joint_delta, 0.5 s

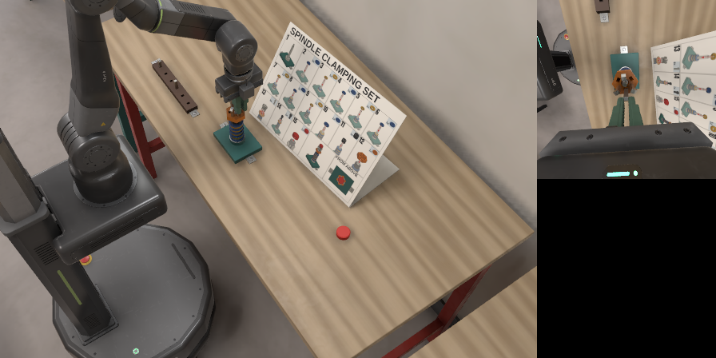R joints 3 21 103 0 56 86, 434 -83 1032, 0 1 -100, 100 1 0, 7. Torso joints 499. Base. Camera -72 -977 2249, 30 46 -83, 83 -55 0

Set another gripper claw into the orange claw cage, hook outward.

R502509507500484499493 B500500500
